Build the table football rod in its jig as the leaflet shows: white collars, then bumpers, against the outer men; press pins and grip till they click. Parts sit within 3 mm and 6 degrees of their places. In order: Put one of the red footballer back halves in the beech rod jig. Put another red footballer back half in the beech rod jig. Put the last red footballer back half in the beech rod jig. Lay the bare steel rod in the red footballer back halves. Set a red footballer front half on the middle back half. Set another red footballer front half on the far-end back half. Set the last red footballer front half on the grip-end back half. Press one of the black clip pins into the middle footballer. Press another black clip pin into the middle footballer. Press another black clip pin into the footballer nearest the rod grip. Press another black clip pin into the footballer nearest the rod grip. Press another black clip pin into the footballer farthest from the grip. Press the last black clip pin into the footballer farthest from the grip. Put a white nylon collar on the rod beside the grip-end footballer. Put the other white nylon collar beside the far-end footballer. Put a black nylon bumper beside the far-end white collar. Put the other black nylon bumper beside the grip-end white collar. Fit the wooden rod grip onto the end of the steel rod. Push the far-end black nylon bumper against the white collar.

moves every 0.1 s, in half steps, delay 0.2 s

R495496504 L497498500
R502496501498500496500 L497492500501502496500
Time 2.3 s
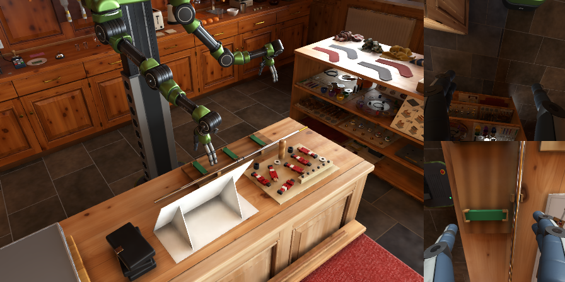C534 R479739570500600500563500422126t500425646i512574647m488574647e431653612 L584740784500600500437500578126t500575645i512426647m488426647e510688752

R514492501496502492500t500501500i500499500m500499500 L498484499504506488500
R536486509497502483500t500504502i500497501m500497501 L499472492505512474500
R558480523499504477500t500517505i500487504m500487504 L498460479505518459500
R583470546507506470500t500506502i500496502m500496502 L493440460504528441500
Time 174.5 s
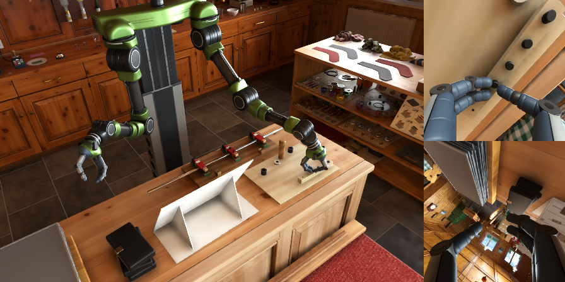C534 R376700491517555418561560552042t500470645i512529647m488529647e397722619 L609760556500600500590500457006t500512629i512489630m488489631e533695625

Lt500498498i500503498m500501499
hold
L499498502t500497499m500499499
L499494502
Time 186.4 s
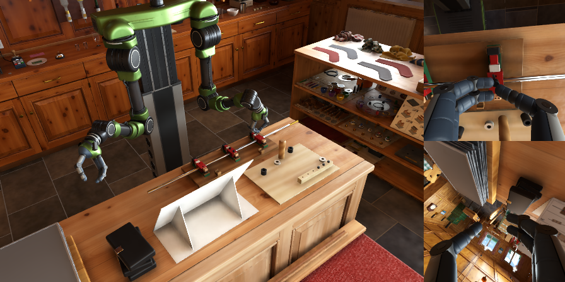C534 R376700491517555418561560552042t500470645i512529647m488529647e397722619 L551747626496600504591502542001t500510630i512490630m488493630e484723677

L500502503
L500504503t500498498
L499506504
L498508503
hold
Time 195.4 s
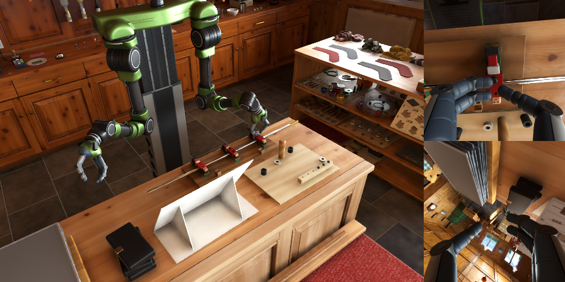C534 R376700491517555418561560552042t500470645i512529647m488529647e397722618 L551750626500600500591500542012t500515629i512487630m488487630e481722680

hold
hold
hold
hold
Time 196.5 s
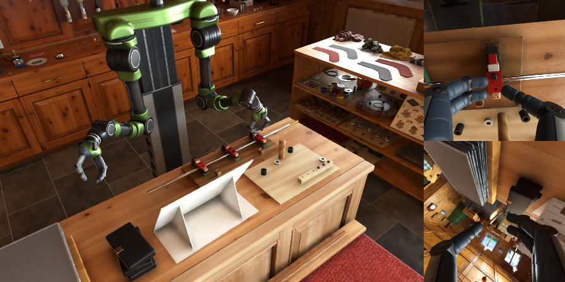C534 R376700491517555418561560552042t500470645i512529647m488529647e397722619 L551747626500600500591500541020t500519630i512482630m488482630e482722679

L563436422484540488500
L580426405483550483500
L594434390487554483500
L604450383495552484500
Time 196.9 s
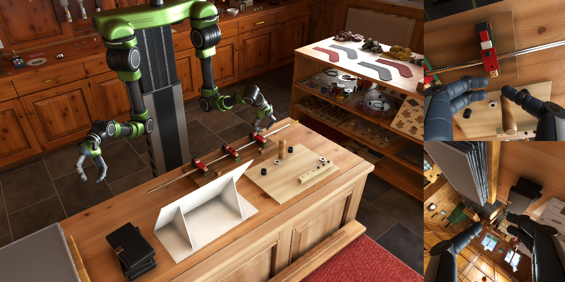C534 R376700491517555418561560552042t500470645i512529647m488529647e397722619 L559739616503600493597498525020t500519630i512482630m488482630e487723673

L612472376501548488500
L616490374507544490500
L619508376510540493500
L621524380511536496500
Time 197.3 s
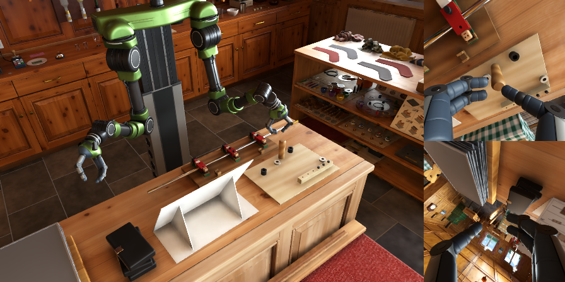C534 R376700491517555418561560552042t500470645i512529647m488529647e397722619 L576732597508599489600491497020t500519630i512482630m488482630e500721660

L620546388511534498500
L617564395510534500500
L609578407509530504500
L598584418508526506500
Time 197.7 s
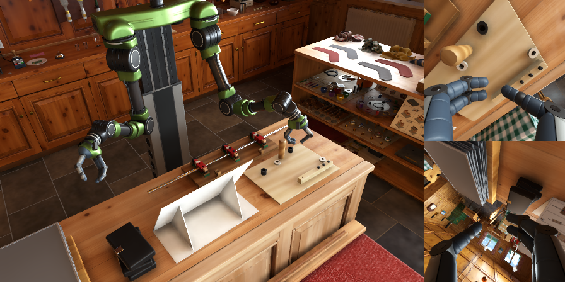C534 R376700491517555418561560552042t500470645i512529647m488529647e397722619 L596736578508600494597491476020t500519630i512482630m488482630e515713644

L582584433507522510500
L562576449506518509500
L541560468504512508500
L521546485
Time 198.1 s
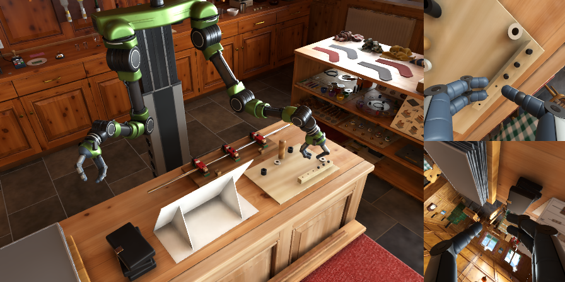C534 R376700491517555418561560552042t500470645i512529647m488529647e397722619 L612749564503600499592497461020t500519630i512482630m488482630e529702633

L508530496500504503500
L503520500
hold
hold
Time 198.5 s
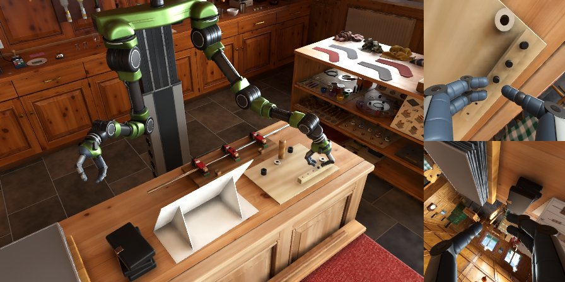C534 R376700491517555418561560552042t500470645i512529647m488529647e397722619 L616756561500600501590500457020t500519630i512482630m488482630e536694628

hold
hold
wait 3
L499506502
L499512502
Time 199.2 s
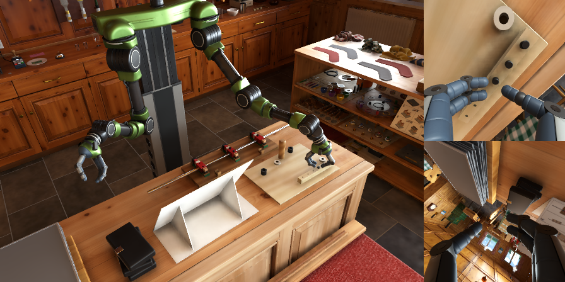C534 R376700491517555418561560552042t500470645i512529647m488529647e397722619 L616757561500600500590500457020t500519630i512482630m488482630e537693627

L499514502
L499512502
L499508502
hold
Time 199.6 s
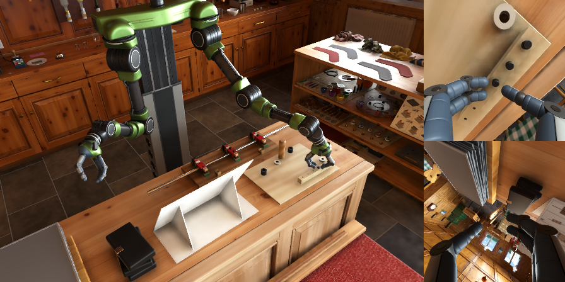C534 R376700491517555418561560552042t500470645i512529647m488529647e397722619 L616759561500600501590500457020t500519630i512482630m488482630e537693627

hold
hold
hold
L499498502
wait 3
L499498502t500496500i500504500m500504500
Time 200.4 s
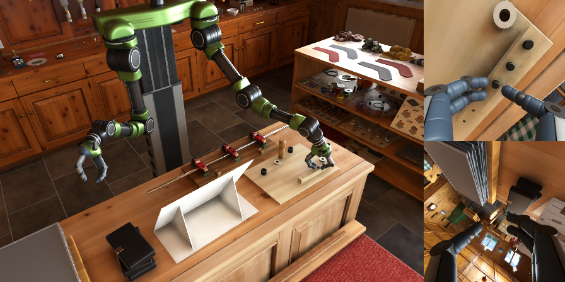C534 R376700491517555418561560552042t500470645i512529647m488529647e397722619 L616760561500600500590500457020t500519630i512482630m488482630e537693627

Lt500495500i500505500m500505500
Lt500495500i500505500
Lt500495500i500505500m500505500
Lt500495500i500505500m500505500
L499498502t500495500i500505500m500505500
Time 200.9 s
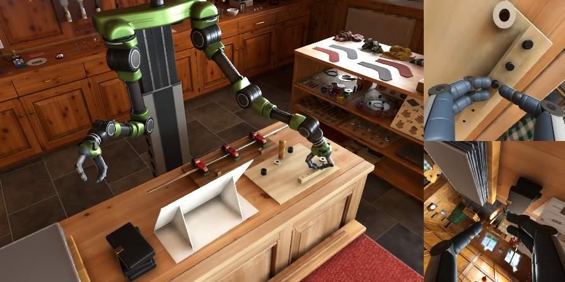C534 R376700491517555418561560552042t500470645i512529647m488529647e397722619 L616760561500600500590500457011t500515630i512487631m488486630e537693627

Lt500499500i500501500m500505500
Lt500501499i500500499m500505500
Lt500498499i500502499m500500499
Lt500496498i500503499m500500499
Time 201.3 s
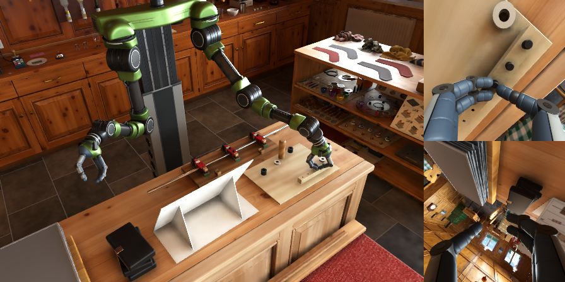C534 R376700491517555418561560552042t500470645i512529647m488529647e397722619 L616760561500600500590500457004t500512630i512489631m488492631e537692627

hold
L499494502
L499490502t500498499
L499486502i500504498
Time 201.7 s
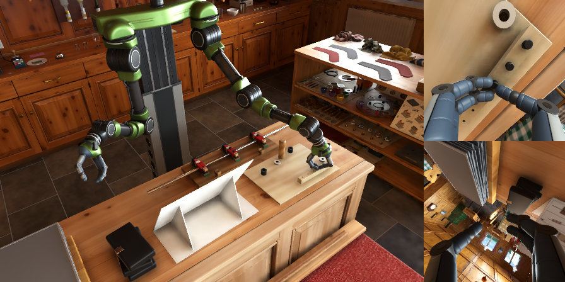C534 R376700491517555418561560552042t500470645i512529647m488529647e397722619 L616760561500600500590500457002t500510629i512489631m488493630e537692627

L498484503t500499500
L498486503
L499488502
hold
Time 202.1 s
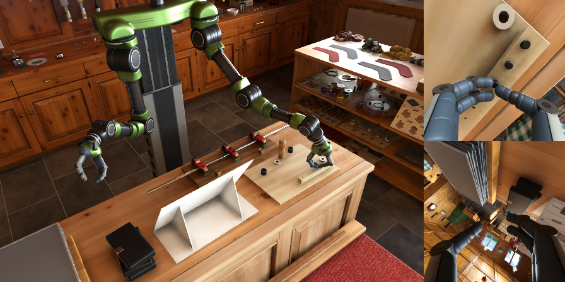C534 R376700491517555418561560552042t500470645i512529647m488529647e397722619 L616758561500600500590500457001t500509629i512490631m488493630e537693627

L499494502
hold
hold
hold
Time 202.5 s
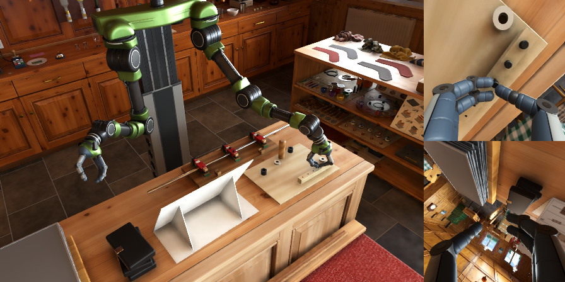C534 R376700491517555418561560552042t500470645i512529647m488529647e397722619 L616757561500600500590500457001t500510629i512490631m488493630e537693627

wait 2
L499502502
L499506502t500499500
L499506502t500499500i500501499
Lt500501500i500499500m500499500
Lt500503500i500497500m500497500
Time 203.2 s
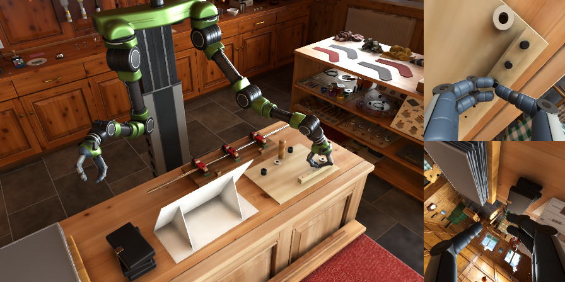C534 R376700491517555418561560552042t500470645i512529647m488529647e397722619 L616758561500600501590500457001t500509629i512490631m488493630e537693627

Lt500505500i500495500m500494500
Lt500508500i500492500m500490501
Lt500507500i500494500
hold
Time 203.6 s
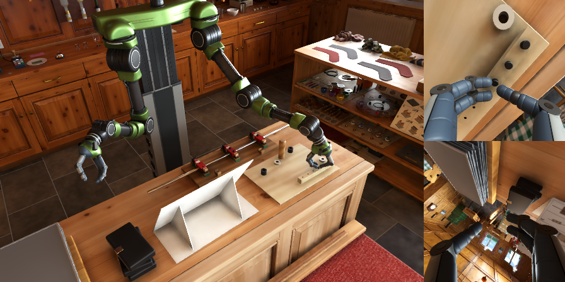C534 R376700491517555418561560552042t500470645i512529647m488529647e397722619 L616759561500600500590500457008t500513629i512487631m488489630e537693627

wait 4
L499496502
L499494502
L499492502
L498492503
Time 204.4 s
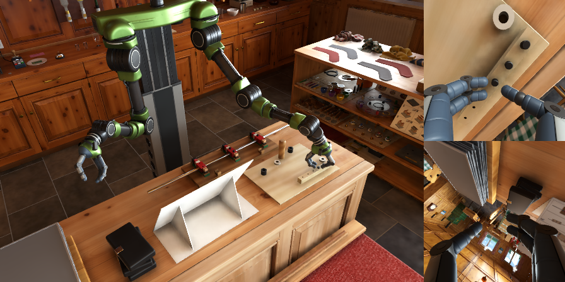C534 R376700491517555418561560552042t500470645i512529647m488529647e397722619 L616758561500600500590500457020t500519629i512482631m488482631e537693627

hold
hold
hold
hold
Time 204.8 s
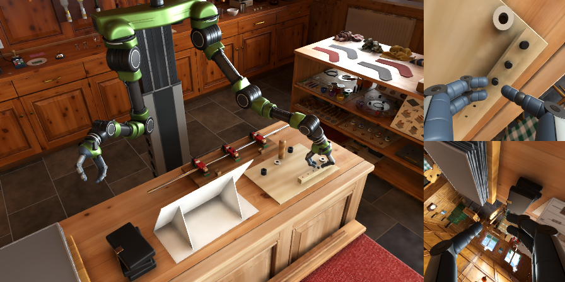C534 R376700491517555418561560552042t500470645i512529647m488529647e397722619 L616758561500600500590500457020t500519629i512482631m488482631e537693627

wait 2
L498504499498500499500
L498510499
L497512500
L497510500
L499506502
L499504502
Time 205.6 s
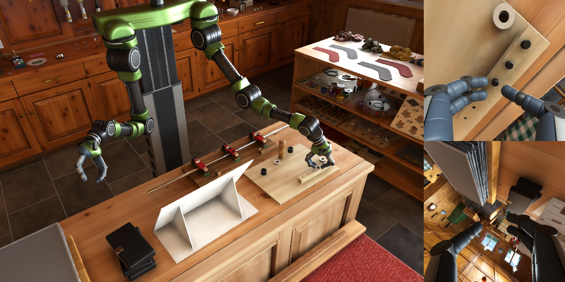C534 R376700491517555418561560552042t500470645i512529647m488529647e397722619 L616759561500600500590500457020t500519629i512482631m488482631e537693627

hold
hold
hold
hold
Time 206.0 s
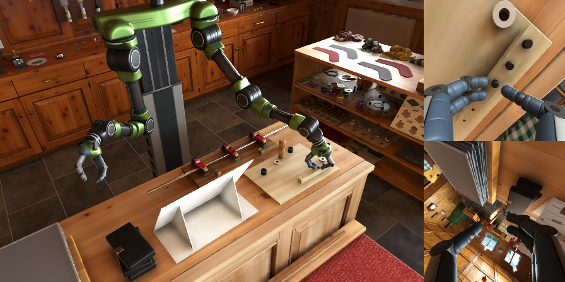C534 R376700491517555418561560552042t500470645i512529647m488529647e397722619 L616760561500600500590500457020t500519629i512482631m488482631e537693627

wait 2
Lt500496500i500505500m500504500
Lt500495500m500505500
Lt500495500i500505500m500505500
Lt500495500i500506500m500505500
Lt500495500i500506500m500505500
Lt500495500i500506500m500505500
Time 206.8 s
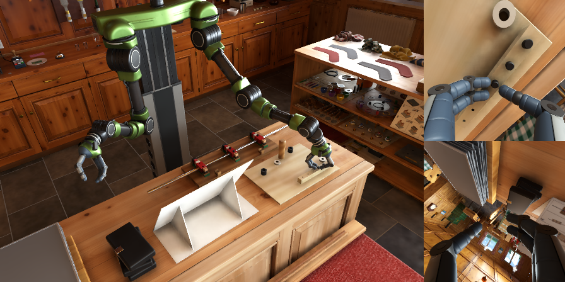C534 R376700491517555418561560552042t500470645i512529647m488529647e397722619 L616760561500600500590500457011t500515629i512486631m488486631e537693627

Lt500501500i500501499m500505500
Lt500501500m500505500
Lt500497498i500503498m500501499
hold
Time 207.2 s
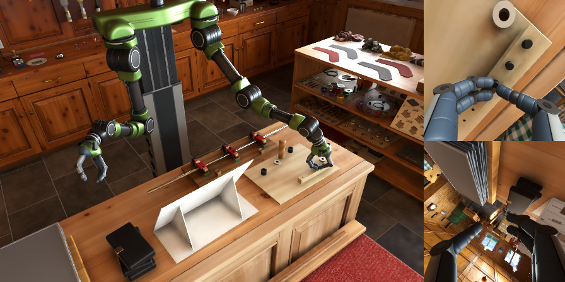C534 R376700491517555418561560552042t500470645i512529647m488529647e397722619 L616760561500600500590500457003t500511630i512490632m488492631e537693627

hold
L499494502
L499490502
L499486502
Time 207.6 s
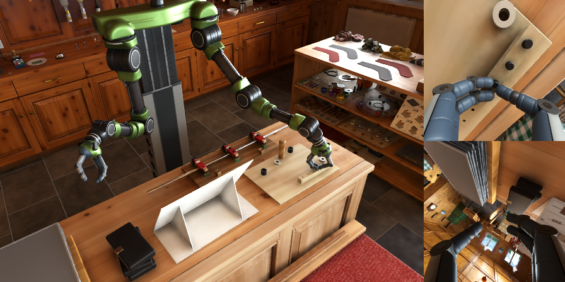C534 R376700491517555418561560552042t500470645i512529647m488529647e397722619 L616760561500600500590500457002t500511629i512490631m488493630e537693627

L498484503
L498484503t500499500
L499488502
L499492502
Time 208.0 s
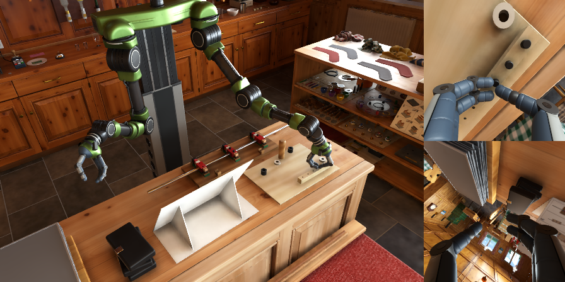C534 R376700491517555418561560552042t500470645i512529647m488529647e397722619 L616759561500600500590500457001t500510629i512490631m488493630e537693627

hold
hold
hold
hold
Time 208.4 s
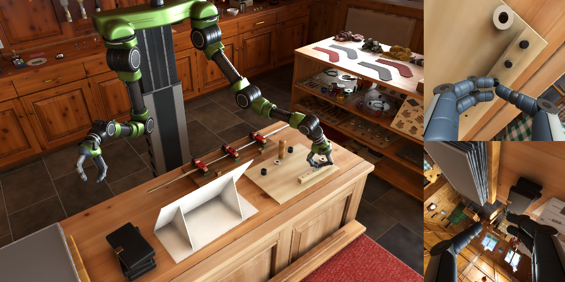C534 R376700491517555418561560552042t500470645i512529647m488529647e397722619 L616757561500600500590500457001t500510629i512491631m488493630e537693627

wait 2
L497490500
L497482500
L499472502
L498464503
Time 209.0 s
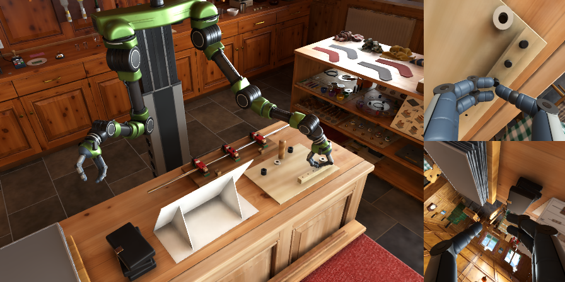C534 R376700491517555418561560552042t500470645i512529647m488529647e397722619 L616757561500600500590500457001t500510629i512491631m488493630e537693627

L489454512496496495500
L478440523490492490500
L459424542485486484500
L439406562480480480500
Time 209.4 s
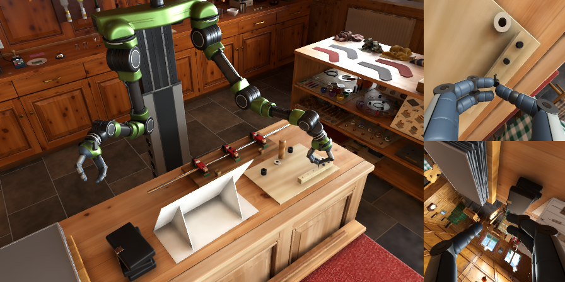C534 R376700491517555418561560552042t500470645i512529647m488529647e397722619 L615751561502600499591498458001t500510629i512491631m488493630e536694628

L417400583477474481500
L400402598479468485500
L388416611482462491500
L380436618486458499500
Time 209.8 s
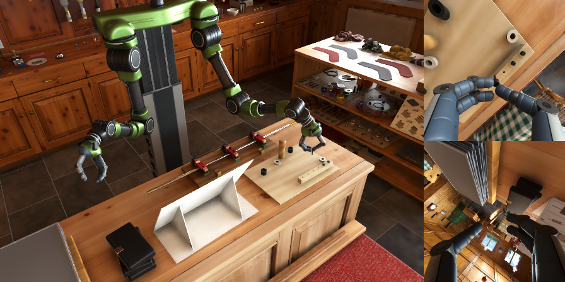C534 R376700491517555418561560552042t500470645i512529647m488529647e397722619 L606737571513598488594484469001t500510629i512491631m488493630e524707638

L374456623490452507500
L373474625492450511500
L373494625495446516500
L376516624500444520500
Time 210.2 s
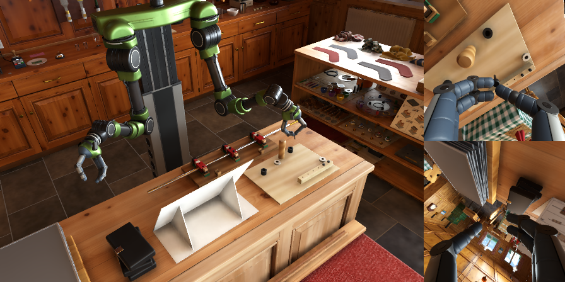C534 R376700491517555418561560552042t500470645i512529647m488529647e397722619 L587726589518597484598481493001t500510629i512491631m488493630e509717651

L385542612509446524500
L399564599515452526500
L418572581518460526500
L434570566519466521500
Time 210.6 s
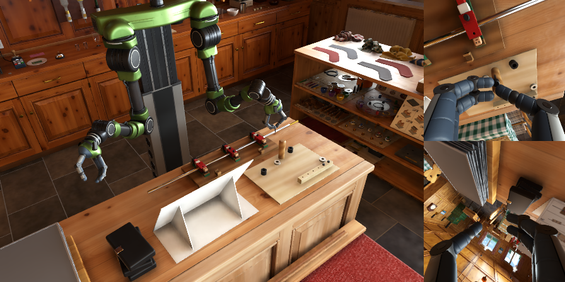C534 R376700491517555418561560552042t500470645i512529647m488529647e397722619 L568729608512599488597491523001t500510629i512491631m488493630e496722663

L453556547514476515500
L469540532510486510500
L483524520505492506500
L490516510
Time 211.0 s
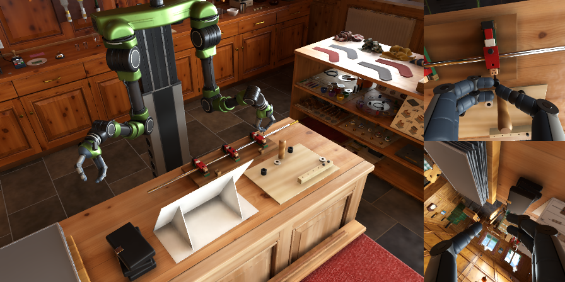C534 R376700491517555418561560552042t500470645i512529647m488529647e397722619 L557740618502600498592499539001t500510629i512491631m488493630e490722670

L495508506502498501500
L498504503
hold
hold
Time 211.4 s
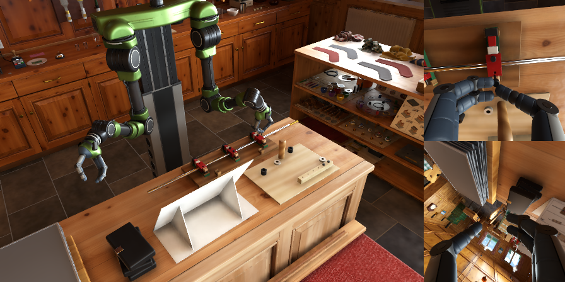C534 R376700491517555418561560552042t500470645i512529647m488529647e397722619 L555743620500600500591500541001t500510629i512491631m488493630e488723672

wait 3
L497506500499500492500
L496512499498500486500
L496516499498500486500
L497516500
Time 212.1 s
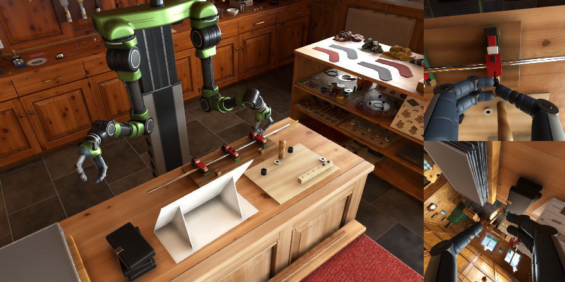C534 R376700491517555418561560552042t500470645i512529647m488529647e397722619 L555743619502600500591498541001t500510629i512491631m488493630e488723672

L499516502
L500514503
L500510503
hold
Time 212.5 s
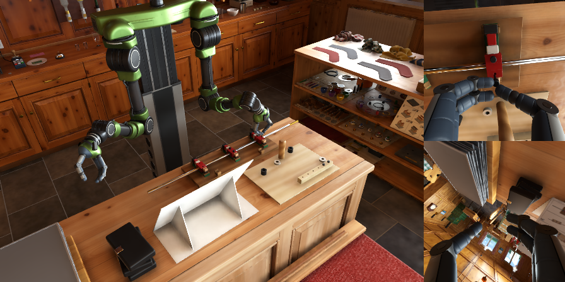C534 R376700491517555418561560552042t500470645i512529647m488529647e397722619 L555746619507600499591494541001t500510629i512491631m488493630e485723675

hold
hold
L499500502
L500504500
L500506500
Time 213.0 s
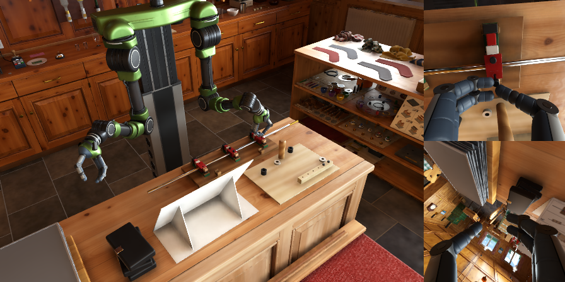C534 R376700491517555418561560552042t500470645i512529647m488529647e397722619 L555747619507600499591494541001t500510629i512491631m488493630e485723676

L499506502
L499504502
hold
hold
